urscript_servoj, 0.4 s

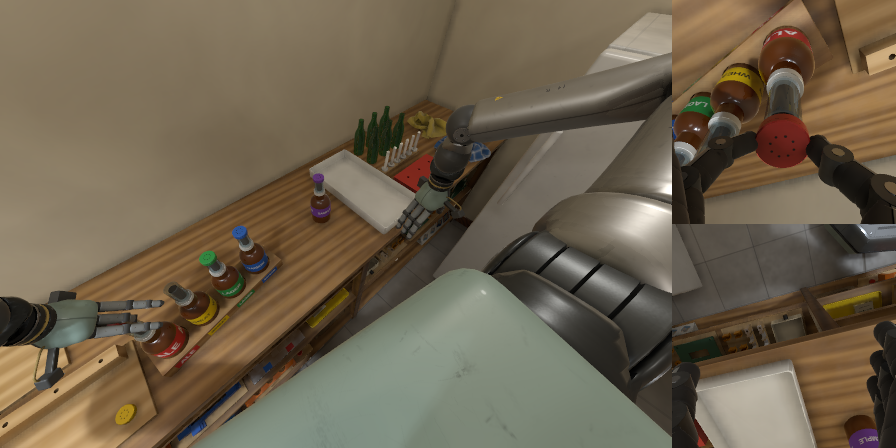R joints -12 111 -14 117 -57 6 29, 361 -503 1097, 0 -1 -100, 0 100 -1, 126, tips 0 -75 145, 23 74 147, 0 74 147, -23 74 147. L joints 101 67 -108 123 -69 -9 35, 485 298 1125, 24 -9 -97, 33 95 -1, 33, tips 0 25 143, 23 -89 140, 0 -26 145, -23 -89 140. Torso joints 935. Base. Camera 119 -41 1654, 52 -32 -79, -52 -85 0
servoj([-0.2170, 1.9377, -0.2488, 2.0478, -0.9943, 0.1026, 0.5049]) # right
rq_move(0) # right
set_thumb([0.000, -0.075, 0.145]) # right
set_index([0.023, 0.074, 0.147]) # right
set_middle([0.000, 0.074, 0.147]) # right
set_ring([-0.023, 0.074, 0.147]) # right
servoj([1.7578, 1.1739, -1.8791, 2.1410, -1.1958, -0.1563, 0.6059]) # left
rq_move(188) # left
set_thumb([0.000, 0.025, 0.143]) # left
set_index([0.023, -0.089, 0.140]) # left
set_middle([0.000, -0.026, 0.145]) # left
set_ring([-0.023, -0.089, 0.140]) # left
set_torso([0.935])
set_base([0.000, 0.000, 0.0000])

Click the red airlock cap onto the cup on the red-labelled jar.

servoj([-0.2188, 1.9374, -0.2471, 2.0467, -0.9945, 0.1028, 0.5044]) # right
servoj([1.7225, 1.1771, -1.8887, 2.1309, -1.1598, -0.1831, 0.5834]) # left
rq_move(218) # left
set_thumb([0.000, -0.017, 0.120]) # left
set_middle([0.000, 0.033, 0.101]) # left
set_base([0.000, 0.000, -0.0002])
